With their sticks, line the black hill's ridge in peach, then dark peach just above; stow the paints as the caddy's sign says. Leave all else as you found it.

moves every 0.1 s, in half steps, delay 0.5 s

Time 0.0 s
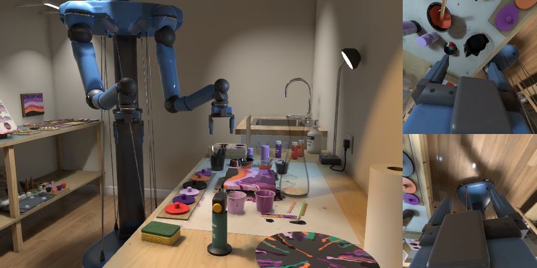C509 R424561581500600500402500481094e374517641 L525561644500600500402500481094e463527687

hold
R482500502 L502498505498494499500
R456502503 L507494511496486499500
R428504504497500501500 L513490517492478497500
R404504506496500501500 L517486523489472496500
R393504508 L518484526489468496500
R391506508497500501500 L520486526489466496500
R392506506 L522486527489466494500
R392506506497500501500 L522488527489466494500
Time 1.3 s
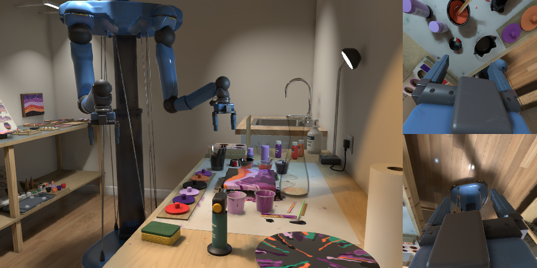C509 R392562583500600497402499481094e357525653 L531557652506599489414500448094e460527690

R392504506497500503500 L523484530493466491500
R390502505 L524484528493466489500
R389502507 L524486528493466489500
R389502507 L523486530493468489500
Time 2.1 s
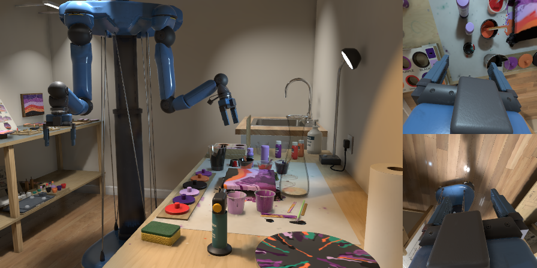C509 R344564586499600494402498481094e347527666 L542551664527595485452500412094e456527693

R391492508506500500500 L523486532498466487500
R391490508 L523484532500466487500
R404492508504500499500 L522484533500466487500
R425492507504500499500 L522484533500466487500
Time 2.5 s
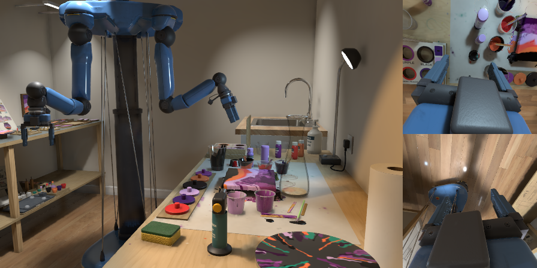C509 R320564588499600495402498481094e344527664 L547548671538592490476500403094e454528694

R454494503 L522486533500466487500
R480496501502500501500 L522486533502468488500
L519488530503472491500
R503500499 L515490523503476492500
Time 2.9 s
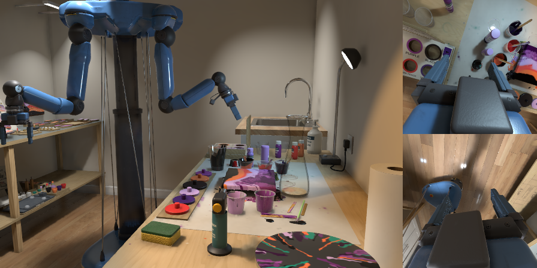C509 R299562590500600498402499480094e339526658 L551545677547588499498500400094e453528694

L510494514502484494500
R500500500 L504496506
hold
hold
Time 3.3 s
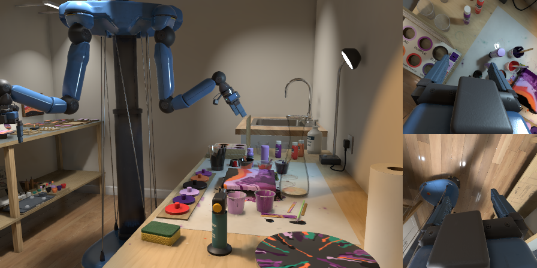C509 R291561590500600500402500480094e334525654 L556542684553584513523500403094e454528694

L499500504
L500500519501502498500
L502500541
L502502566499502496500
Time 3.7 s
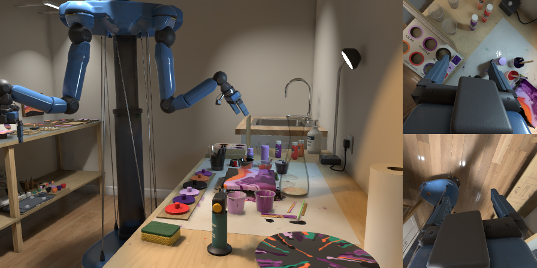C509 R291561590500600500402500480094e334525654 L557541687554582519532500405094e456528693

L502504584501502492500
L504508591503502492500
L507508587503502492500
L507510570502500494500
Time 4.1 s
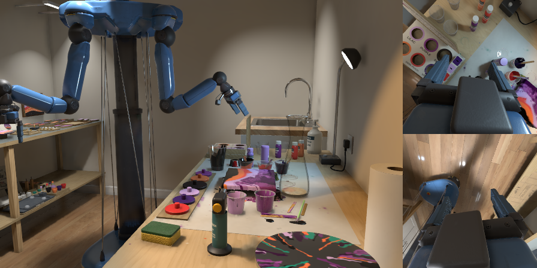C509 R291561590500600500402500480094e334525654 L557541690555581519531500405094e455528694

L506510549503500497500
L504506525
hold
hold
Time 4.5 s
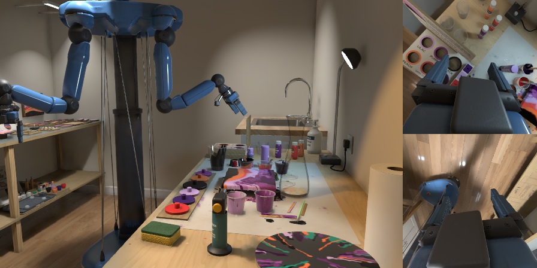C509 R291561590500600500402500480094e334525654 L558542710560578518530499404094e450528694

hold
hold
hold
B502499503
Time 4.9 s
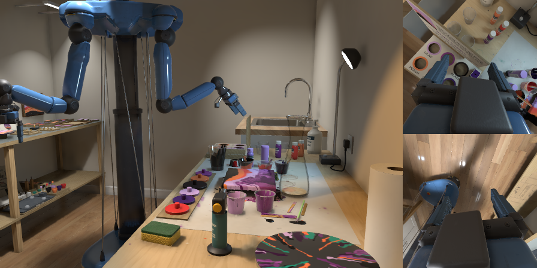C509 R291561590500600500402500480094e334525654 L559544717561577519529500404094e450528694

B506496507
B511493513
B516491518
B520488523
L499498496 B524486527
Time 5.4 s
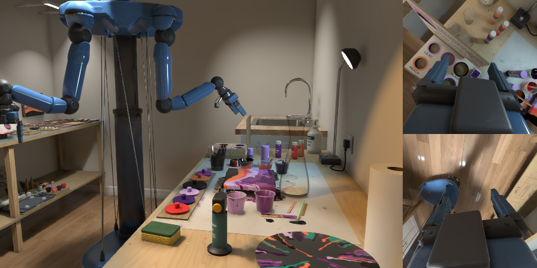C509 R291561590500600500402500480094e334525654 L559543717561577519530500405094e450528694

B527484532
B530482536
B533481540
B536479543
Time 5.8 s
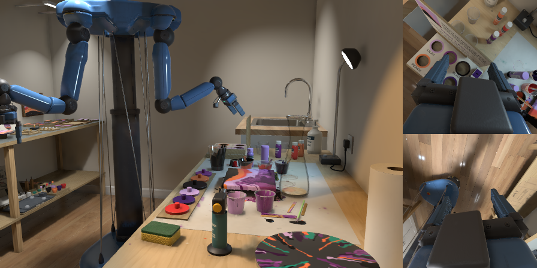C509 R294561580500600500403500476094e334525647 L556544719560577522534500406094e448528691

B539478546
B541477548
B543477549
B543476550
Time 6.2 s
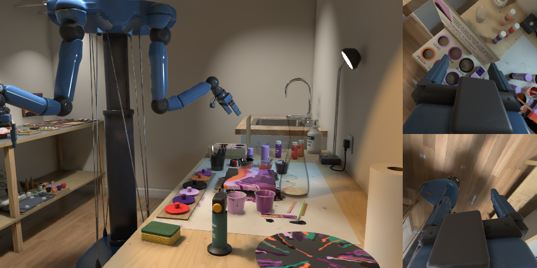C509 R303561557500600500406500466094e335525629 L549543721558577528543500410094e445528683

B543476551
B543476551
B543476550
B542476549
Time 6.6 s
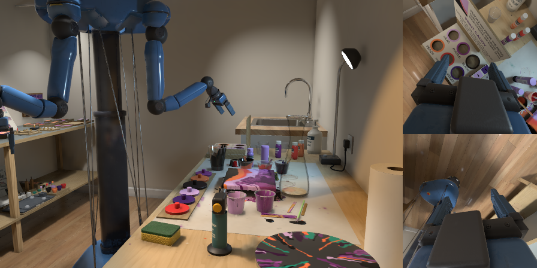C509 R321562522500600500413500451094e343525595 L538543724552577537557500418094e441528668

B540477548
B538478545
B536479542
B533481539
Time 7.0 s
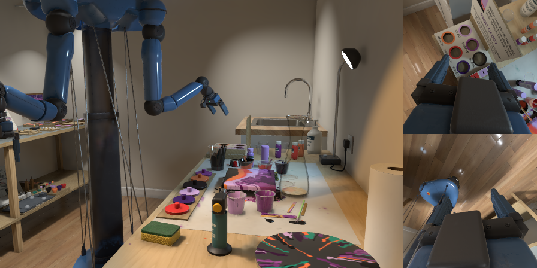C509 R341561495500600500420500440094e351525574 L529543724547577543568500427094e440528658

B530483536
B526485532
B523486527
B518489522
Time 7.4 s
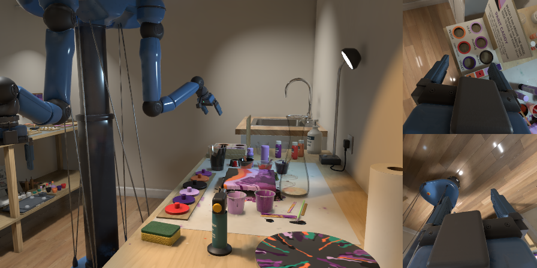C509 R366562469500600500429500429094e364525549 L518543723540577550578500437094e440528645

B514491517
B510494512
B506496507
hold
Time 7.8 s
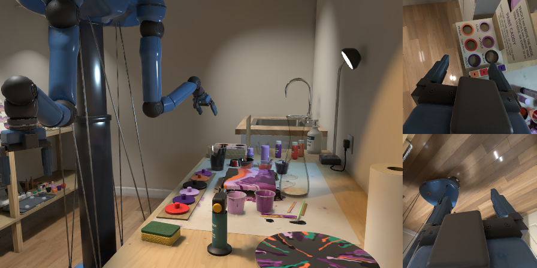C509 R386562454500600500437500422094e377525532 L511543723535577554584500446094e442528636

hold
hold
hold
hold
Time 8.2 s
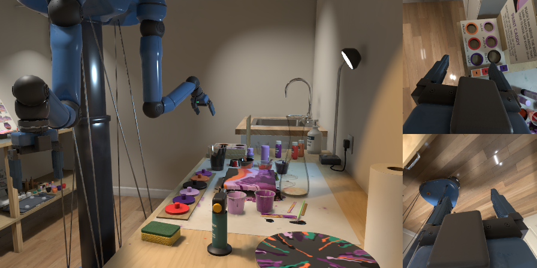C509 R396562447500600500441500419094e384525523 L508543721532577555586500450094e443528631

hold
R501504498 L501502498
R500514500e500514500 L500514500e500514500
R499530502e500532500 L499532502e500532500
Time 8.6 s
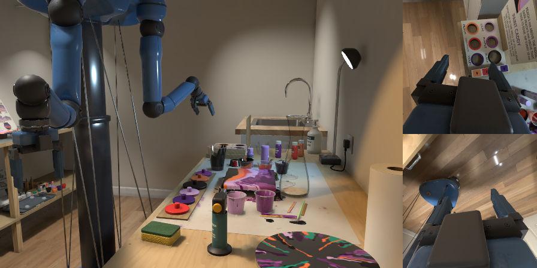C509 R396561447500600500441500419094e384525523 L507543722532577555586500450094e443528631

R499542502e499542502 L499544502e500542500
R500548500e499542502 L500548500e499542497
R500548500e499542502 L500548500e499540497
R500538500e500540500 L500538500e500540500
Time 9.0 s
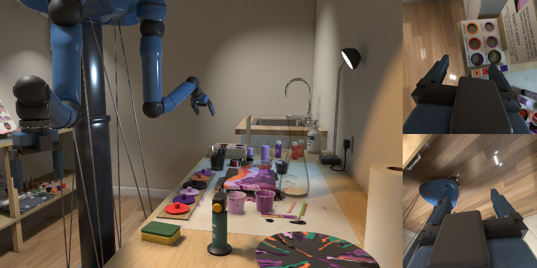C509 R396562447500600500441500419094e384525523 L508544722532577555586500450094e443528631

R500522500e501536496 L500522500e503538503
hold
hold
hold
